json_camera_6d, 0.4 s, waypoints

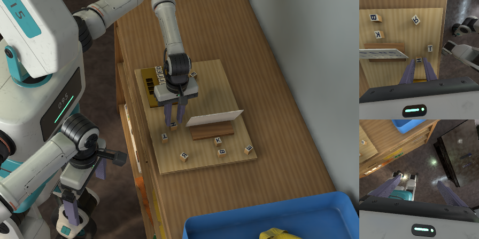R -220 185 1366, -7 62 78, -37 71 -60, 128. L -20 2 1851, -6 62 78, -93 24 -27, 29. Base. Camera 1507, 7 -62 -78
{"right": {"position": [-0.220, 0.185, 1.366], "rotation": [0.928, 0.325, -0.180, -0.366, 0.714, -0.597], "gripper": 0.128}, "left": {"position": [-0.020, 0.002, 1.851], "rotation": [0.352, 0.747, -0.564, -0.934, 0.239, -0.267], "gripper": 0.029}, "base": [0.000, 0.000, 0.000]}

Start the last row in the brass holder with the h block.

{"right": {"position": [-0.220, 0.185, 1.366], "rotation": [0.928, 0.325, -0.180, -0.366, 0.714, -0.597], "gripper": 0.128}, "left": {"position": [-0.020, 0.012, 1.865], "rotation": [0.350, 0.747, -0.565, -0.935, 0.237, -0.265], "gripper": 0.029}, "base": [0.000, 0.000, 0.000]}
